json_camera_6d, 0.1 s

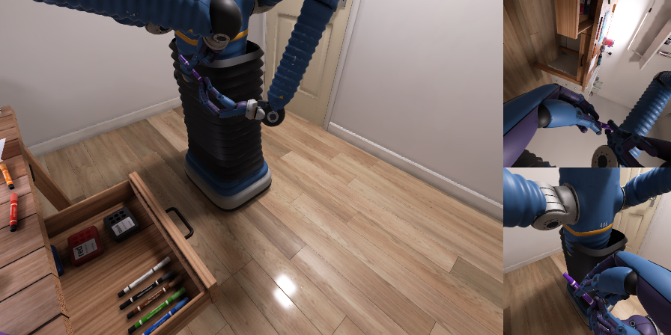R -182 -310 727, -65 42 63, 30 -62 72, 0, tips 16 36 144, 15 55 142, 6 37 67, -9 36 57. L -145 -264 754, -66 -71 -24, 75 -62 -21, 6, tips 15 -30 144, 24 -51 143, 6 -51 143, -10 -45 138. Camera 583, 0 -73 -68
{"right": {"position": [-0.182, -0.310, 0.727], "rotation": [-0.696, -0.662, -0.278, 0.301, -0.621, 0.724], "gripper": 0.000, "thumb": [0.016, 0.036, 0.144], "index": [0.015, 0.055, 0.142], "middle": [0.006, 0.037, 0.067], "ring": [-0.009, 0.036, 0.057]}, "left": {"position": [-0.145, -0.264, 0.754], "rotation": [0.003, 0.322, -0.947, 0.752, -0.625, -0.210], "gripper": 0.006, "thumb": [0.015, -0.030, 0.144], "index": [0.024, -0.051, 0.143], "middle": [0.006, -0.051, 0.143], "ring": [-0.010, -0.045, 0.138]}}

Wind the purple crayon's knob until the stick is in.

{"right": {"position": [-0.182, -0.310, 0.727], "rotation": [-0.696, -0.662, -0.278, 0.301, -0.620, 0.724], "gripper": 0.000, "thumb": [0.015, 0.049, 0.143], "index": [0.016, 0.042, 0.137], "middle": [0.006, 0.037, 0.066], "ring": [-0.009, 0.035, 0.057]}, "left": {"position": [-0.142, -0.262, 0.755], "rotation": [0.019, 0.309, -0.951, 0.754, -0.629, -0.189], "gripper": 0.008, "thumb": [0.014, -0.030, 0.144], "index": [0.024, -0.052, 0.143], "middle": [0.006, -0.051, 0.143], "ring": [-0.010, -0.045, 0.138]}}
